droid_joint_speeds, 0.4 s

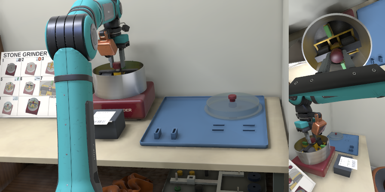R joints 15 18 77 0 85 -164, 813 -205 964, 0 0 -100, -52 -85 0, 37. Camera -727 -94 1369, 93 -13 -34, -17 -98 -11

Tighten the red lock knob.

[0.00, 0.00, -0.01, -0.01, 0.01, 1.81, 0.76]
